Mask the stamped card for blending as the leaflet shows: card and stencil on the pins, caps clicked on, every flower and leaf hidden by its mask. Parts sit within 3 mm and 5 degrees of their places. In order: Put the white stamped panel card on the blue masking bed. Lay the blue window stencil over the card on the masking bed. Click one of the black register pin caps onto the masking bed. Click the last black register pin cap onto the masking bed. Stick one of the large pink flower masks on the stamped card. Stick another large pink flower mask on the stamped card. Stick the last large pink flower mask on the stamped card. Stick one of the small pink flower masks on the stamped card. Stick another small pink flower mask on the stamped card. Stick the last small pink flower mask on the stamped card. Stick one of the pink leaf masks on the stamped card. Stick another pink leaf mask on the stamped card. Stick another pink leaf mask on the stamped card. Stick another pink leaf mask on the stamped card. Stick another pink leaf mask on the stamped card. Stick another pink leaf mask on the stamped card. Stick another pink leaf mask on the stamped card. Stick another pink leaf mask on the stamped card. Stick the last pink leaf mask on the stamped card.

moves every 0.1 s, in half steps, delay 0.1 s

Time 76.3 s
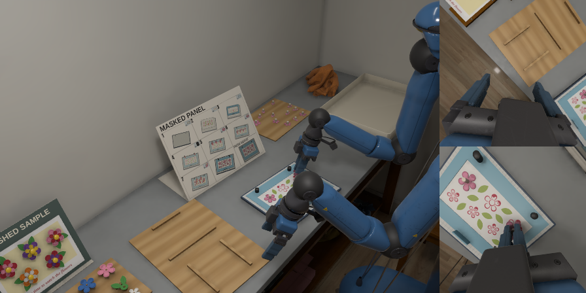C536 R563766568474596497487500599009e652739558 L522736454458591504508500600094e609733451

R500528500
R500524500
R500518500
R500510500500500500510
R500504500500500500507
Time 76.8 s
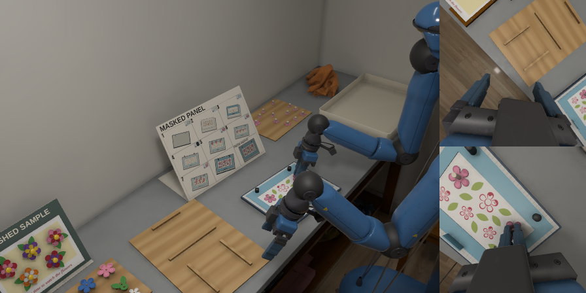C536 R563773568474597497488500599009e654739558 L522736454458591504508500600094e609733451

hold
hold
hold
hold
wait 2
R500482500
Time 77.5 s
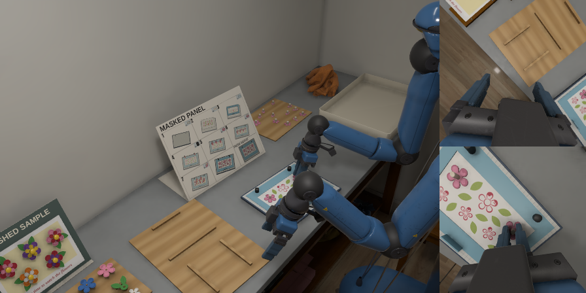C536 R563774568474597497488500599016e654739558 L522736454458591504508500600094e609733451

R500464504500500500506
R492454529500502502500
R481456557500504502500
R475470582500506504500
R469488596500506504500
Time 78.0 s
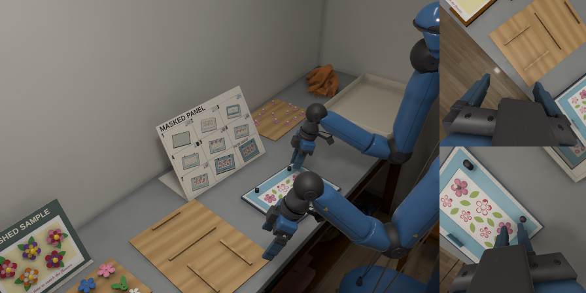C536 R560764577473596497489500599022e649739559 L522736454458591504508500600094e609733451

R468496602500508504500
R468496602500508506500
R468498602500508506500
R468498602500508504500
R468500604502508504500
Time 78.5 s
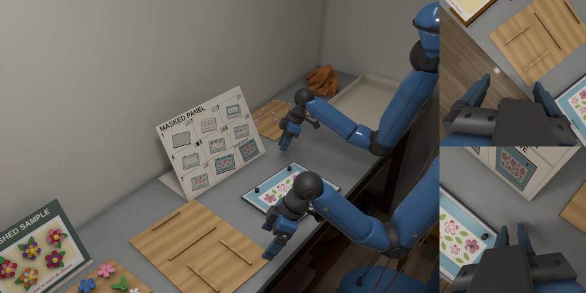C536 R551763605468595498497501600022e636737568 L522736454458591504508500600094e609733451

R468502604502508506500
R468502602502508506500
R470504602502508506500
R470504602500506506500
R468506602500506506500
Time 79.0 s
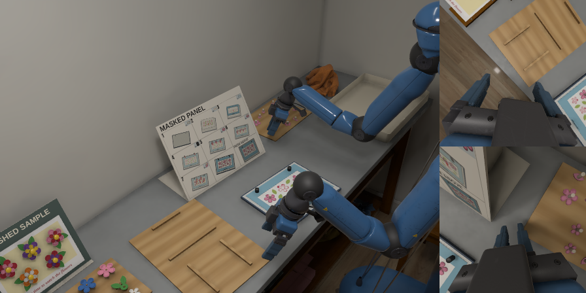C536 R543764631464593501503500600022e624730582 L522736454458591504508500600094e609733451

R468506602502508506500
R468508602502508506500
R468508600502508504500
R469508594502508504500
R476508573502506504500
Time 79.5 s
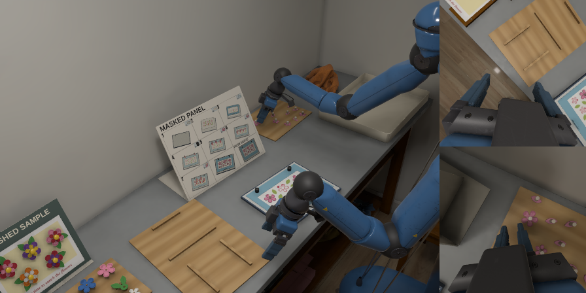C536 R533766662460592504510500599022e613717600 L522736454458591504508500600094e609733451

R483506551500504504500
R491502525
hold
hold
hold
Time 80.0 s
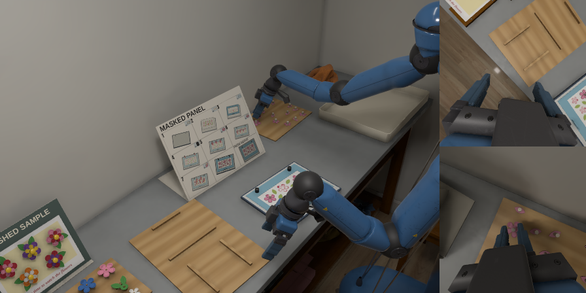C536 R530767671458591504512501599022e608707609 L522736454458591504508500600094e609733451

R498500500
hold
hold
hold
R500504500502506500500
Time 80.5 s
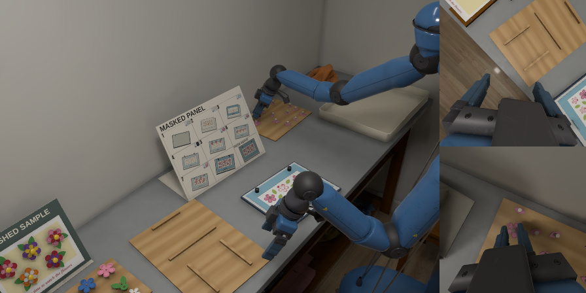C536 R530767671458591505512501599022e608707609 L522736454458591504508500600094e609733451

R500510500502510500500
R500516498500512500500
R500524498500512500500
R502528498
R502524500
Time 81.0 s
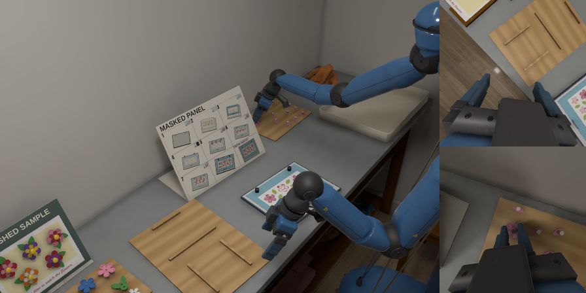C536 R530772671459591509521500598022e608708608 L522736454458591504508500600094e609733451

R500514500
hold
hold
R502498500500500500478
hold
hold
